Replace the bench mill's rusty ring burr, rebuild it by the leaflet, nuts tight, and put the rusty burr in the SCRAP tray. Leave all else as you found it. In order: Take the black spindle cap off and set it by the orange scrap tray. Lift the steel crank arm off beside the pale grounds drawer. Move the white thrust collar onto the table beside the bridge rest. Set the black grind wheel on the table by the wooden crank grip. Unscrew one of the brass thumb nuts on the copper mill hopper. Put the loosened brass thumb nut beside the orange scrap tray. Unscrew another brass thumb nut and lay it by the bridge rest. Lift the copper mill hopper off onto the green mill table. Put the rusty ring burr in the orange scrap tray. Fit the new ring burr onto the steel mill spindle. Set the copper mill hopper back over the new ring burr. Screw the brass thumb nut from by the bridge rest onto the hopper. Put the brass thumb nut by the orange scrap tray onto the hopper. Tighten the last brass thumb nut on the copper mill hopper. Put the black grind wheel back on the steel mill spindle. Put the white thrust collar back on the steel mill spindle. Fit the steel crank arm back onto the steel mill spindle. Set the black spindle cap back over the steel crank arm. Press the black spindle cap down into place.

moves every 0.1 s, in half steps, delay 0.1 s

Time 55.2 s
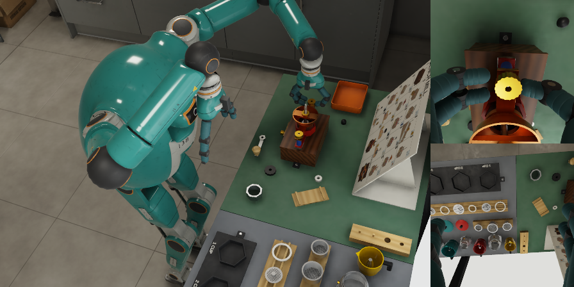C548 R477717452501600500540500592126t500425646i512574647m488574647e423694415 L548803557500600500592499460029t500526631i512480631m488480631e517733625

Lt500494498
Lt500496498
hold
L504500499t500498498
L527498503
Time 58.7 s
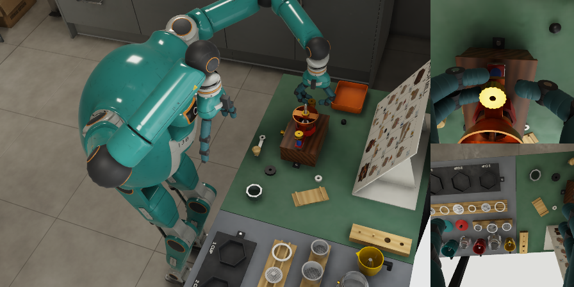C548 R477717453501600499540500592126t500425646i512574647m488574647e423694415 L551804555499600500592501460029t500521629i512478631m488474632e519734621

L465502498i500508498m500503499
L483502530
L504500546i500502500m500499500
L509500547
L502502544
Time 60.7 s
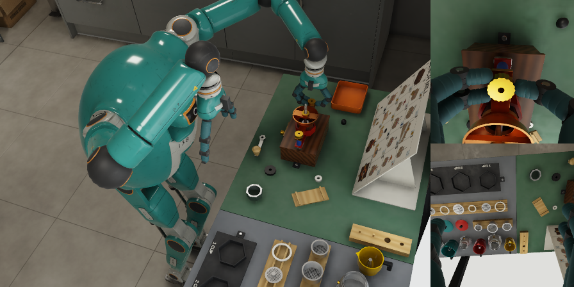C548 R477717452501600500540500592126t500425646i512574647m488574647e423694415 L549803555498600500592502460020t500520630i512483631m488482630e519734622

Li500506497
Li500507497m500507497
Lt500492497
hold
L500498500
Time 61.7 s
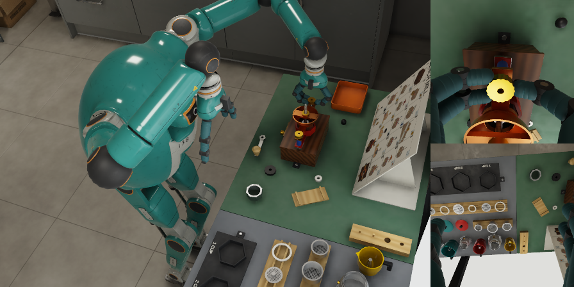C548 R477717452501600500540500592126t500425646i512574647m488574647e423694415 L549802555498600500592502460017t500518629i512484630m488483630e519733622

L500484500
L502478502
L509478515
L517488527
L526518540
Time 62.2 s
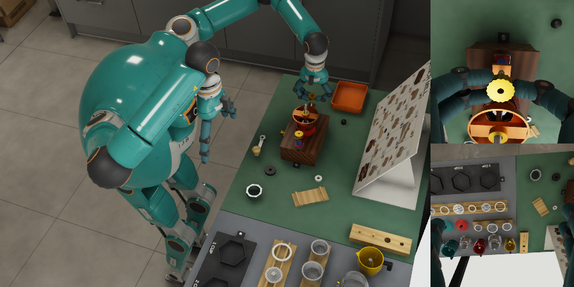C548 R477717452501600500540500592126t500425646i512574647m488574647e423694415 L550797557498600500592502460017t500518629i512484630m488483630e517731624

L531552549
L531578549
L528590542e498528509
L522598531e502532500
L516596521
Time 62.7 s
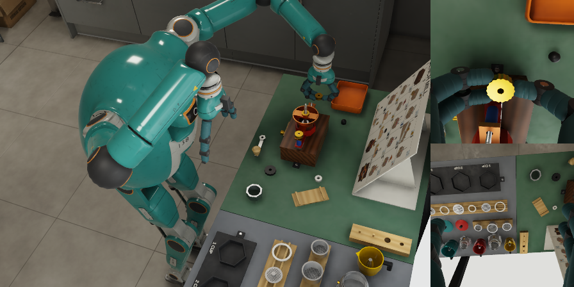C548 R477717452501600500540500592126t500425646i512574647m488574647e423694415 L557813568497600500592503460017t500518629i512484630m488483630e516737627

L509586515
L503568508
L502546502
L500530500
L500514498
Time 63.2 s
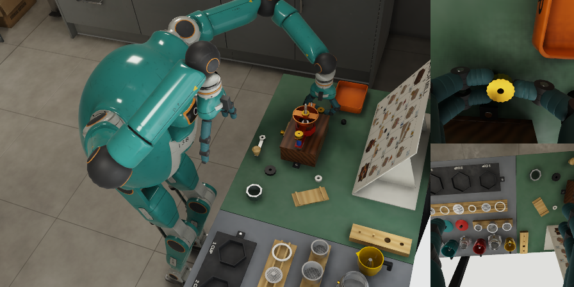C548 R477717452501600500540500592126t500425646i512574647m488574647e423694415 L560833572497600500592503460017t500518629i512484630m488483630e518746625

hold
hold
L500504500
L500506502
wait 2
L500502502t500496498i500503499m500504499
L500500502t500500501i500501500m500501500
Lt500501500i500499500m500499500
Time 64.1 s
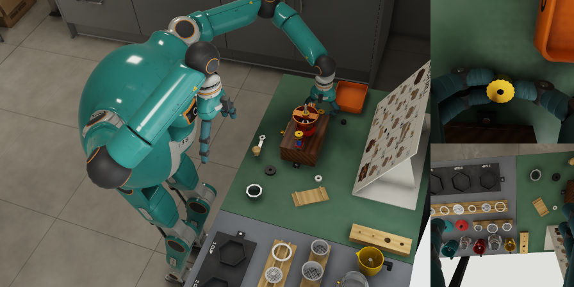C548 R477717452501600500540500592126t500425646i512574647m488574647e423694415 L560835572498600500592502460018t500518629i512484630m488483630e518747625

L498500500t500503500i500497500m500497500
Lt500504500i500496500m500496500
Lt500505500i500494500m500495500
Lt500505501
Lt500504501
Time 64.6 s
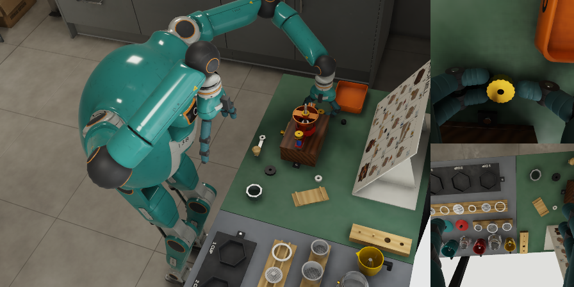C548 R477717452501600500540500592126t500425646i512574647m488574647e423694415 L560835572498600500592502460028t500523629i512478630m488478630e518747625

Lt500503501
Li500500501
Lt500502501
hold
L500498500t500506501i500496500m500495501
L500482500t500511501i500491500m500491501
L500460498
L499434494t500503500
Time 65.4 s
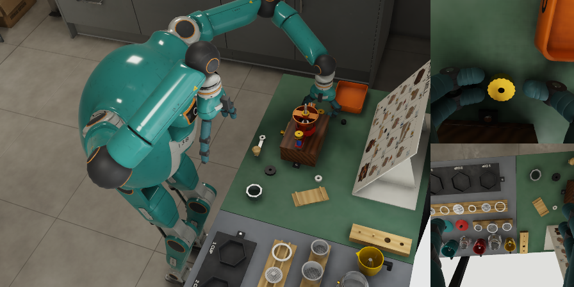C548 R477717452501600500540500592126t500425646i512574647m488574647e423694415 L560833572498600500592502460042t500532630i512473631m488473631e518746625

L496414491t500499500
L489406482t500498500
L484408468t500498500
L478414455e505460485
L473420444e510464476
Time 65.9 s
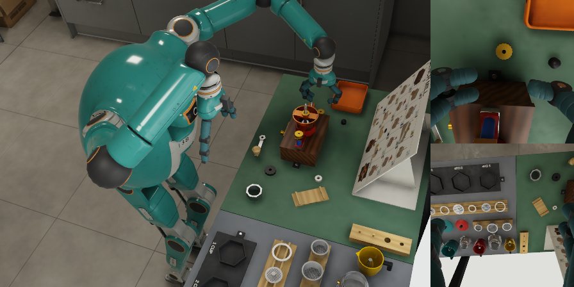C548 R477717452501600500540500592126t500425646i512574647m488574647e423694415 L557809566498600500592502460049t500534630i512468631m488468631e517734626

L467432433
L462444426
L461454420
L460466414
L455478409
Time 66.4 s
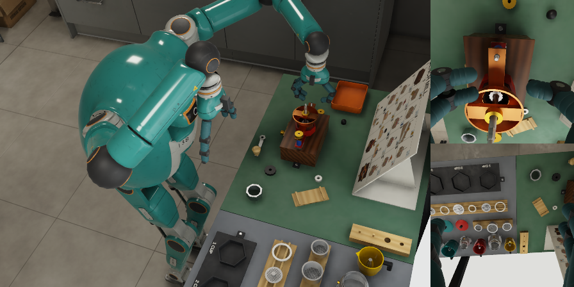C548 R477717452501600500540500592126t500425646i512574647m488574647e423694415 L548793549498600500592502461048t500533630i512468631m488468631e520730617

L455488411
L458500416
L464510423
L473516444
L484518466500500500500
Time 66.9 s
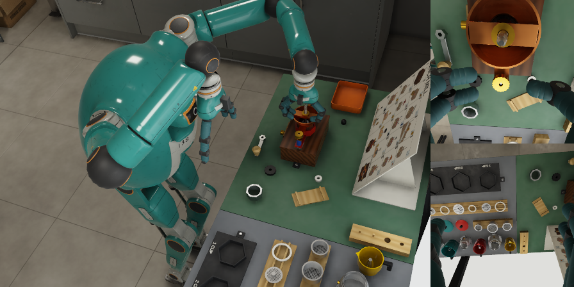C548 R477717452501600500540500592126t500425646i512574647m488574647e423694415 L536791525498600501592502460048t500533630i512468631m488468631e526731599

L493512485
hold
hold
L495508493t500496500i500504500m500504500
L487518482500500498500t500489500i500512500m500511500
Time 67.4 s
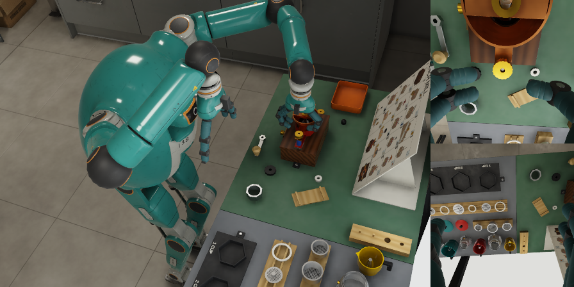C548 R477717452501600500540500592126t500425646i512574647m488574647e423694415 L534793521498600501592502461048t500533630i512468631m488468631e527732595

L482528477499502496500e503506481
L482534477t500495499i500506499m500506499
L487536486498500498500t500498499i500503499m500503499
L498536498i500502500m500502500
L508522523t500498500
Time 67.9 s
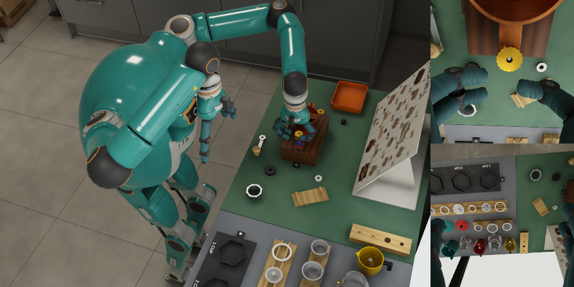C548 R477717452501600500540500592126t500425646i512574647m488574647e423694415 L530801515500600500592500460028t500523630i512478630m488478630e527735590

L514508544t500501500i500501500m500502500
L512500553t500498499i500503499m500503499
L507502552t500496499i500500499m500499500
L521502527i500499500m500499500
L540500495t500495499
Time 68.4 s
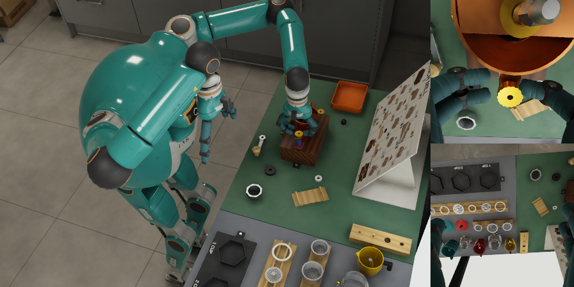C548 R477717452501600500540500592126t500425646i512574647m488574647e423694415 L533804525500600499592500460027t500525630i512481630m488481630e526736600

L525500469t500499500
L498500454
L485498440t500501500m500506499
L483500442m500509498
L475500466i500506499
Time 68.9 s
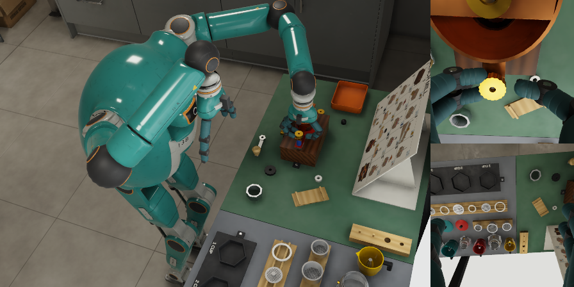C548 R477717453501600499540500592126t500425646i512574647m488574647e423694415 L536804519499600500591501460029t500521630i512474632m488476631e527737592

L470500503i500509498m500501500
L484500535m500499500
L505500550i500501500e496488543
L510500553
L507502552t500497499
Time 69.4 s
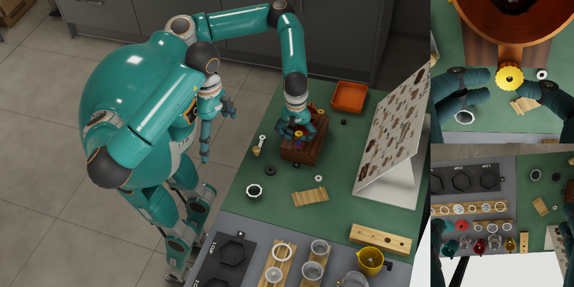C548 R477717452501600500540500592126t500425646i512574647m488574647e423694415 L532804520500600498592499460027t500524630i512480630m488480630e527736595

L521502525t500494498
L539500493t500495498
L524500467t500499499
L498500454t500501500
L485498442m500506499
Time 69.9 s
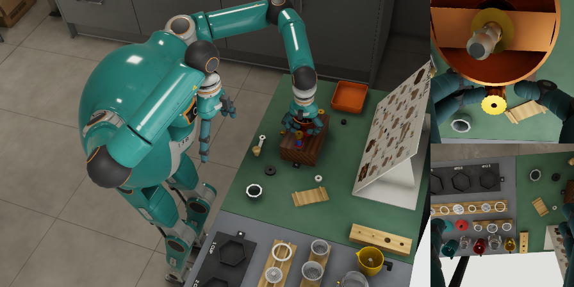C548 R477717453501600500540500592126t500425646i512574647m488574647e423694415 L538804524499600500592501460026t500520629i512480631m488474631e527736597

L483500442m500509498
L475500464
L470502503i500509497m500501499
L486500535m500499500
L505498550i500501499
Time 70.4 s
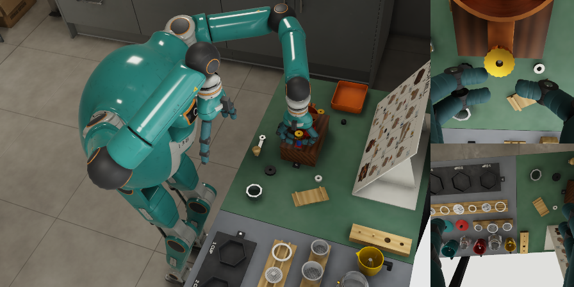C548 R477717452501600500540500592126t500425646i512574647m488574647e423694415 L532804515500600500592500460025t500522629i512479631m488481630e528737590

L510500553i500499500
L507504552t500497499i500499501
L521502525
L537500493t500495499
L523500469t500499500
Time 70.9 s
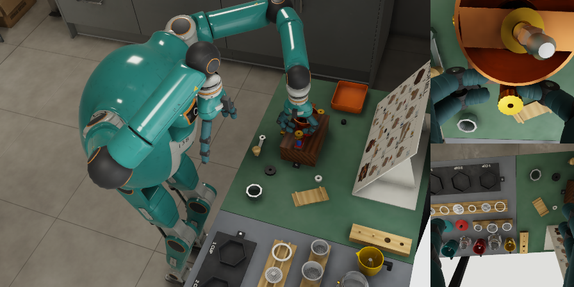C548 R477717452501600500540500592126t500425646i512574647m488574647e423694415 L535804526500600499592500460026t500522630i512480631m488480630e526736600

L498500456
L487500439m500505499
L483500440m500508498e504496444
L473500464m500506499
L472502503i500509498m500501500
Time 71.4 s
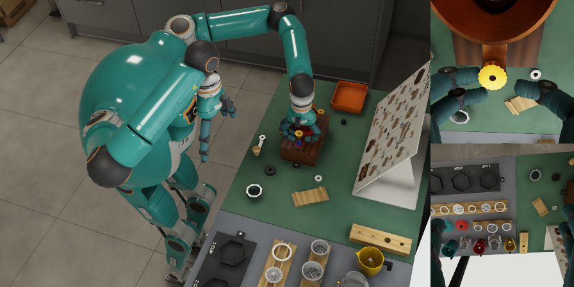C548 R477717453501600499540500592126t500425646i512574647m488574647e423694415 L535803515499600500591500460029t500521630i512472632m488479631e527737589

L486502535i500504499
L505500550
L510500553i500499500
L507502552
L521502525t500495498
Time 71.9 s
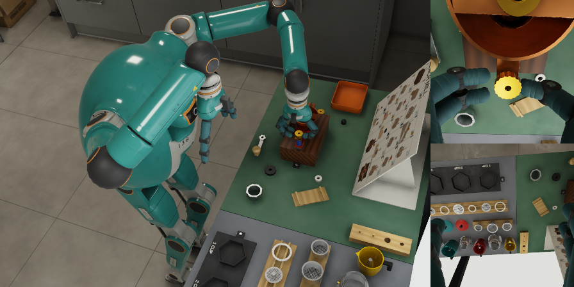C548 R477717452501600500540500592126t500425646i512574647m488574647e423694415 L533804522500600499592499460029t500526631i512480631m488480630e527736597

L537500493t500495498
L523500469t500499499
L498500456
L487500439
L483500442m500508498
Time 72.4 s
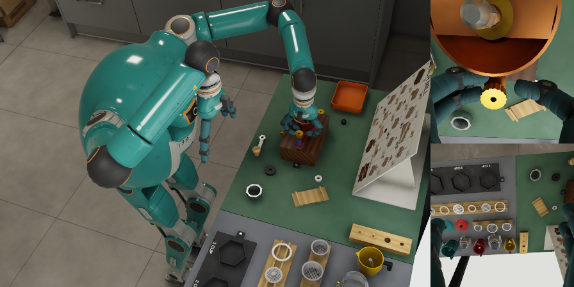C548 R477717453501600500540500592126t500425646i512574647m488574647e423694415 L537804521499600499591500460028t500521629i512479631m488473632e527737595

L473500466t500500501i500506499
L470502503i500509498m500501500
L486500535
L505500550i500501500
L509500551
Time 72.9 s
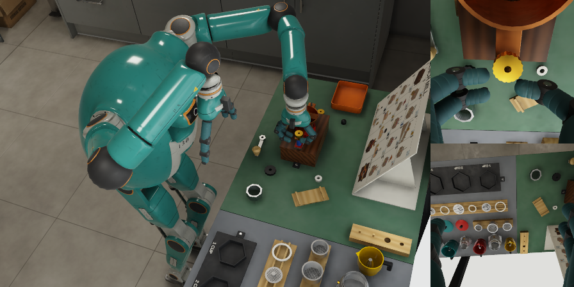C548 R477717452501600500540500592126t500425646i512574647m488574647e423694415 L531804517500600499592500460024t500521630i512480631m488480631e527737592

L507504552
L521504527t500495497
L538500495t500495498
L523500469t500499499e506496464
L498500454
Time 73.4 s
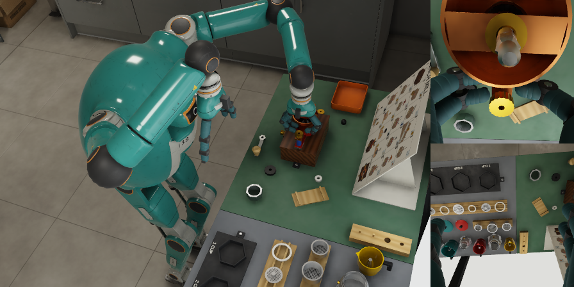C548 R477717453501600500540500592126t500425646i512574647m488574647e423694415 L537804525500600499592500460024t500521629i512480631m488479631e527737599

L487498439
L485500440m500508498
L492500455m500506498
L500502480i500510497m500502499
Li500508497
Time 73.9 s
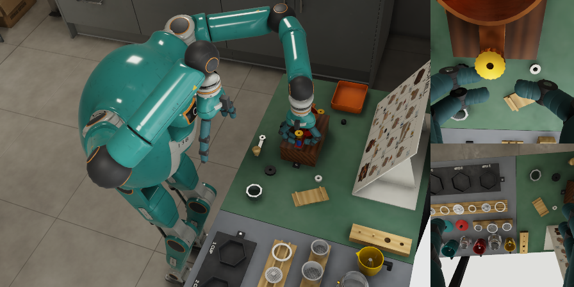C548 R477717452501600500540500592126t500425646i512574647m488574647e423694415 L534804513500600499591500460027t500521629i512474632m488480631e528737588

Li500507497m500499500
hold
L498500502i500506497
L486500513i500506497
L474500525
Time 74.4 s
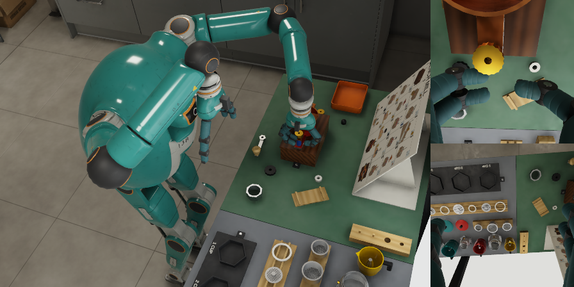C548 R477717452501600500540500592126t500425646i512574647m488574647e423694415 L534804513500600499592500460024t500521629i512480630m488480630e528737588

L485500539
L505500548i500499500
L509500551i500497502
L507502552t500497499i500496502
L519502527
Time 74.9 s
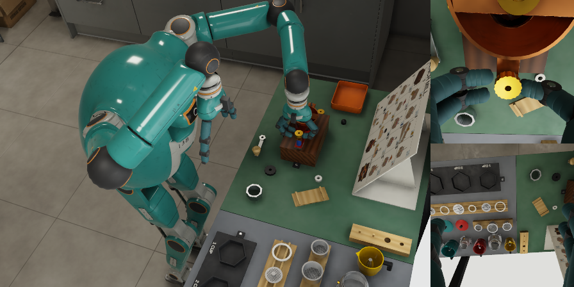C548 R477717452501600500540500592126t500425646i512574647m488574647e423694415 L533803522500600499592499460028t500526631i512483629m488480630e527736597

L538500495t500495499
L524500467t500499500
L500500453
L487500439
L483502442m500509498
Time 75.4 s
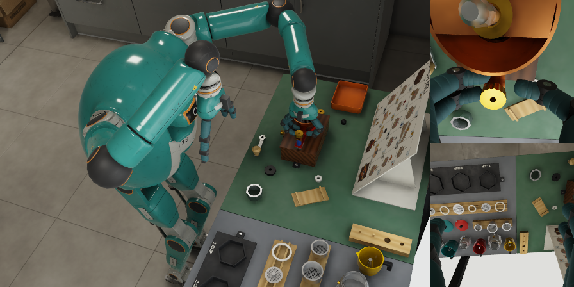C548 R477717453501600500540500592126t500425646i512574647m488574647e423694415 L537804521499600500591501460027t500521629i512480630m488473632e527737595

L473500466
L470502503i500509498m500502500
L486500533m500499500
L505500550i500501500
L510500553
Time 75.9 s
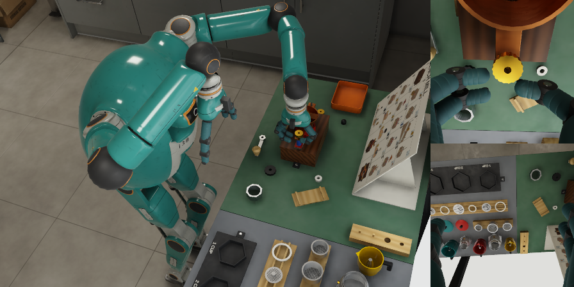C548 R477717452501600500540500592126t500425646i512574647m488574647e423694415 L531804517500600499592500460024t500521630i512480631m488481630e527737592

L507504552e491490542
L519502525t500495498
L537498493t500495498
L525502469t500499499
L500500455
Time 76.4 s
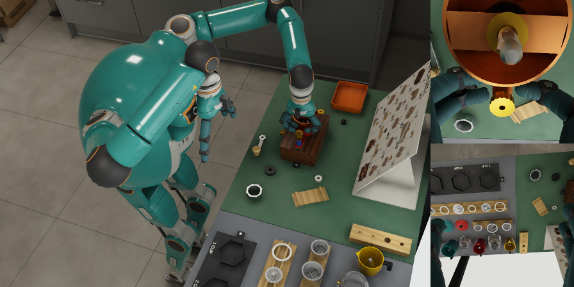C548 R477717453501600500540500592126t500425646i512574647m488574647e423694415 L537804525500600499592500460024t500521629i512480631m488479630e526736599

L487498441t500501500m500506499
L481500442t500501501m500509498
L473500464m500507499
L472502503i500509497m500501500
L486500535i500504499
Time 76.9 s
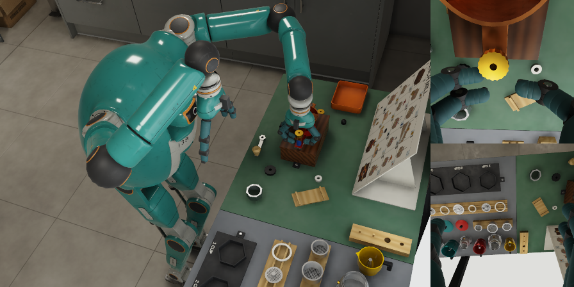C548 R477717452501600500540500592126t500425646i512574647m488574647e423694415 L532804514500600500592500460025t500522630i512478631m488481630e527737590

L505498550i500501500
L507500552i500499500
L505504548t500497499
L520502523t500495498
L539500493t500496498
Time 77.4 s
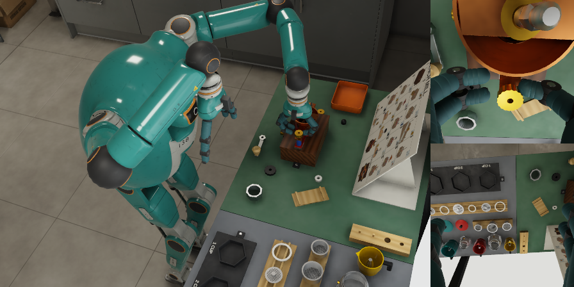C548 R477717452501600500540500592126t500425646i512574647m488574647e423694415 L534804526500600499592500460026t500523630i512480630m488480631e526736600

L524500467t500499499
L498500456
L487500441t500501501
L483502442m500508498
L476500468i500507499e503494473
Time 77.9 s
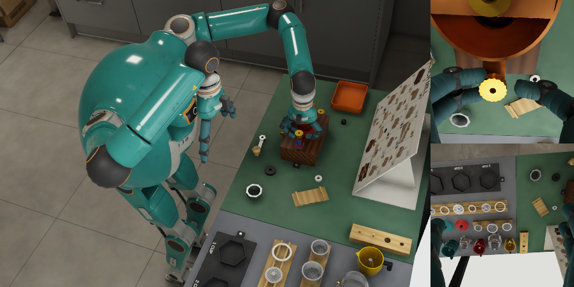C548 R477717453501600500540500592126t500425646i512574647m488574647e423694415 L536804518499600500591501460029t500521629i512474631m488477631e527737592

L471502507i500508499m500501500
L484500535i500504499
L505498550i500501500m500499500
L510500553i500499500
L505502548502500502500i500499500
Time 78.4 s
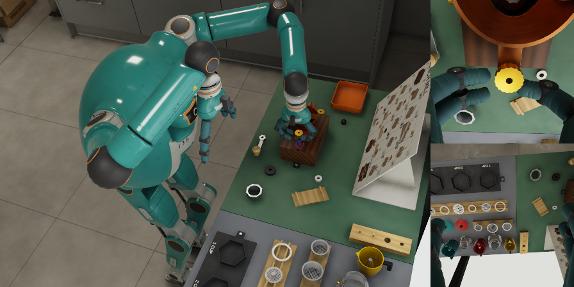C548 R477717452501600500540500592126t500425646i512574647m488574647e423694415 L532803520500600499592499460027t500524631i512480630m488480631e527736595

L520502521t500495498
L539500491t500496498
L525500469t500499499
L498500456
L487500441m500506499
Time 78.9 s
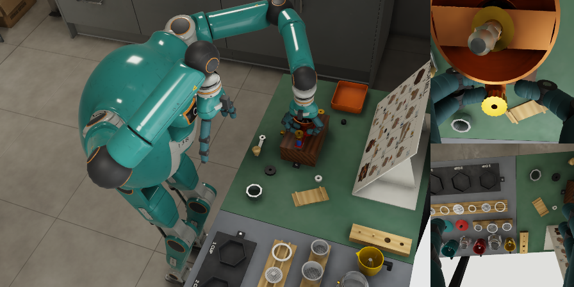C548 R477717452501600500540500592126t500425646i512574647m488574647e423694415 L538804524499600500592501460027t500521629i512480631m488474632e527736597

L483502442m500508498
L481502461i500507499
L481502497i500509498m500501500
L494500532i500504499
L511500547i500501500
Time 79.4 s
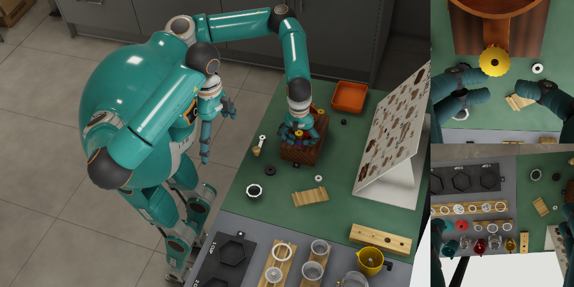C548 R477717452501600500540500592126t500425646i512574647m488574647e423694415 L533804514500600500592500460024t500521629i512479631m488480630e528737589

L512500534
hold
Li500499500
hold
L500500500t500496501i500504500m500504500
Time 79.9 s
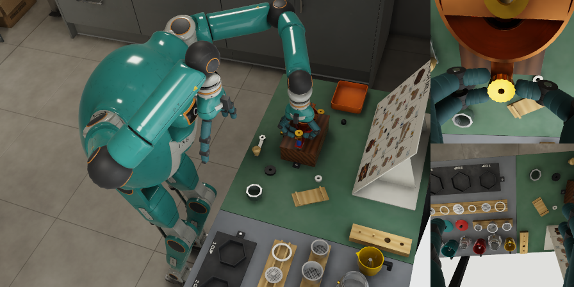C548 R477717452501600500540500592126t500425646i512574647m488574647e423694415 L534804521500600500592500460024t500521629i512480631m488480631e527737595

L500498500500500502500t500495501i500505500m500505500
L500498500503500504500t500501500i500505500m500505500
L500498500503500504500t500500499i500500499m500501499
L500500500500500502500t500496497i500503498m500503498
Lt500492496i500505497m500505497
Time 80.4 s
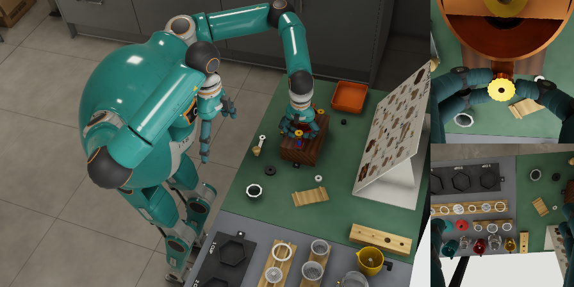C548 R477717452501600500540500592126t500425646i512574647m488574647e423694415 L534803521498600501592503460021t500520630i512483631m488483631e527737594

Lt500490495i500507496m500507496
Lt500492496i500507497
L500498500t500492496m500507497
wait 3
L500496500
hold
hold
L500494500
L500492500
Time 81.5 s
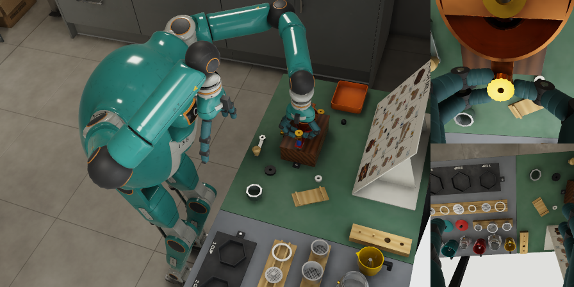C548 R477717452501600500540500592126t500425646i512574647m488574647e423694415 L534803521498600501592502460017t500518629i512484630m488484630e527737594

L500494500
L500494500
L500492500
L500490500
L498482498500498500500
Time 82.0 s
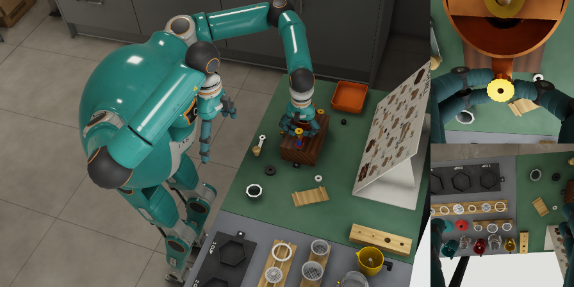C548 R477717452501600500540500592126t500425646i512574647m488574647e423694415 L534801521498600501592503460017t500518629i512484630m488484630e527736594

L495476493500494500500e499480494
L485482474500484500500
L474494456500474500500
L468516445500466500500
L467538441500464500500
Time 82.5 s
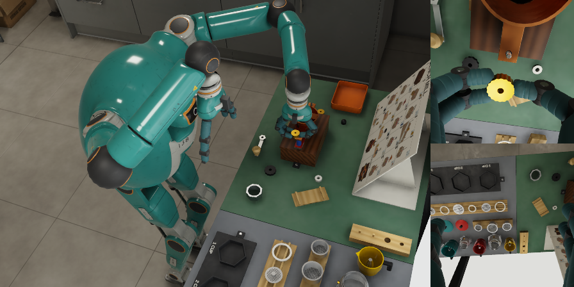C548 R477717452501600500540500592126t500425646i512574647m488574647e423694415 L530798514498600500597502474017t500518629i512484630m488484630e527733590

L470556447500462500500
L474564456500462500500
L479570465500462500500
L485574472498462500500
L489578482498464500500t500492497i500507497m500508496
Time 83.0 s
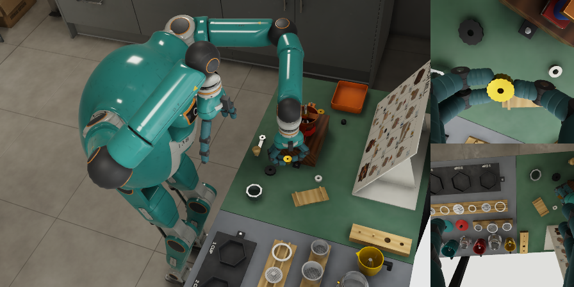C548 R477717452501600500540500592126t500425646i512574647m488574647e423694415 L523814501497600500599503510017t500518629i512484630m488484630e527741576

L494576489500466500500
L497564492500470500500
L497552496500478500500
L500540500500490500500
L500528500
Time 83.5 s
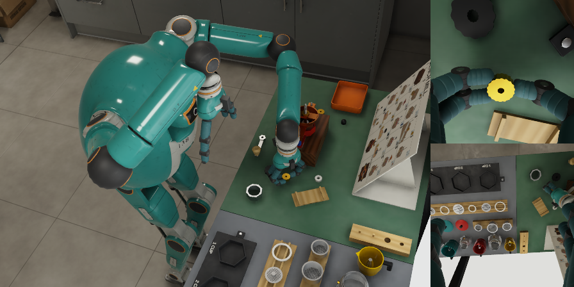C548 R477717452501600500540500592126t500425646i512574647m488574647e423694415 L521832499497600499593503536017t500518629i512484630m488484630e526753572

L500514500
L500504500500500498500
hold
hold
L500500502t500494498i500505498m500506498
L500498502t500498499i500502499m500502499
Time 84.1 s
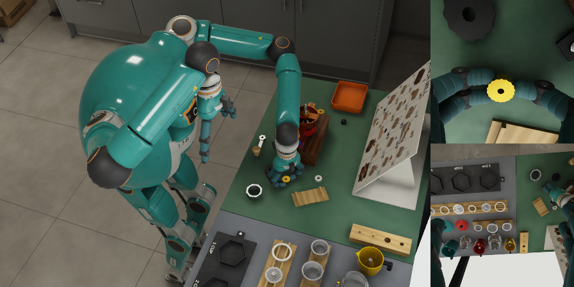C548 R477717452501600500540500592126t500425646i512574647m488574647e423694415 L521835499498600499593502536017t500518629i512484630m488484630e525755571

Lt500501500i500499500m500499500
Lt500502500i500498500m500498500
Lt500503500i500497500m500497500
Lt500504500i500496500m500496500
Lt500505500i500495500m500495500
